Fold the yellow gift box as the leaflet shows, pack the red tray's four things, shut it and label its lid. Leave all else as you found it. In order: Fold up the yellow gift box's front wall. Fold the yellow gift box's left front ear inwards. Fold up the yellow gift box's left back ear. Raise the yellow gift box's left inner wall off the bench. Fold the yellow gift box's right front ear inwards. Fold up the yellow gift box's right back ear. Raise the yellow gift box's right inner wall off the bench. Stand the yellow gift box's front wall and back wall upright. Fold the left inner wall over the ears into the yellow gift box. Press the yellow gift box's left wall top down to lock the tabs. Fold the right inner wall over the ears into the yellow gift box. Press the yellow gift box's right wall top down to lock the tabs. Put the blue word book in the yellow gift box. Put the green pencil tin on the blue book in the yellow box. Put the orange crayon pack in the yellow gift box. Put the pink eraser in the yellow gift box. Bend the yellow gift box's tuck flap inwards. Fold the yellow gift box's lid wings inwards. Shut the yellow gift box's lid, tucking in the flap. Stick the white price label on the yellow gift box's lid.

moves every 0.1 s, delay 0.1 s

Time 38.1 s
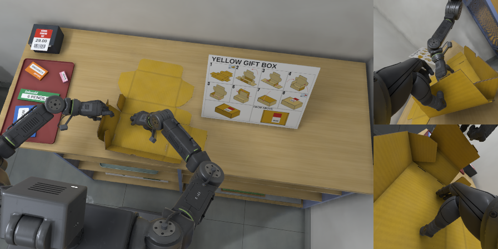C569 R454824368498600502409497542081t514491602i518589604m503590605r489590602l476588586e517764300 L423794367545589501411545497028t513489591i513433591m505464562r492466556l482467550e336760311

L492502501
Rm501485502 L477507504501500501500
L466510507500500502500
L463513507500500503500
L466516507500500503500
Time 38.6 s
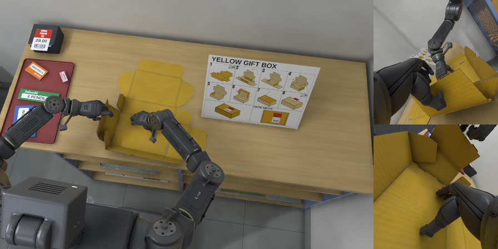C569 R454824368498600502409497542081t514491602i518589604m503589605r489590602l476588586e517764300 L420795368546589502411546497028t513489591i513433591m505464562r492466556l482467550e335760310

L469520506500500503500
Rm501489502 L473522505500500503500
Rm501491502 L474522505500500504500
Rm501492502 L479516505500500506500
Rm501493502 L484507505499500509500
